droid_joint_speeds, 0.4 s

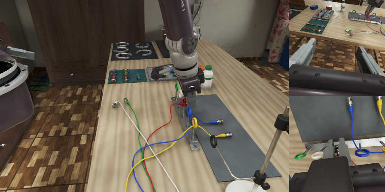R joints 14 50 26 83 1 3 35, 535 -306 73, 31 -8 -95, -74 -65 -19, 13. L joints 64 47 41 122 -92 -68 142, 302 210 175, 73 -60 -32, -66 -74 -11, 94. Torso joints 774. Camera 1 -507 423, 70 51 -51, 58 -81 -1

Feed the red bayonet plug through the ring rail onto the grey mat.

[0.06, 0.10, -0.08, -0.15, 0.00, 0.12, 0.00, 1.00, 0.00, 0.00, 0.00, 0.00, 0.00, 0.00, 0.00, 0.00, 0.000]
